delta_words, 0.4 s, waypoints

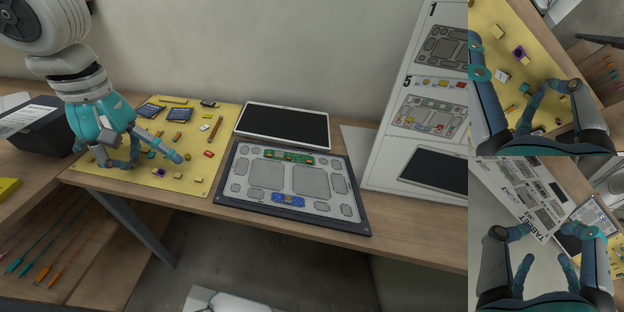R 259 -123 234, 27 96 4, -94 26 23, 60, tips 0 -37 123, 36 0 123, 0 36 123, -36 0 123. L -192 236 223, 0 100 0, -14 0 -99, 12, tips 0 13 123, 96 0 108, 0 -13 123, -96 0 108. Base. Head 13 46. Camera 259, 0 72 70, 100 0 0

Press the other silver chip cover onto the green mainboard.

R away 1 close 1t500500500i500500500m500500500r500500500 L down 1 cw 1 close 5t500496500i500500500m500504500r500500500 B500500500 E499499
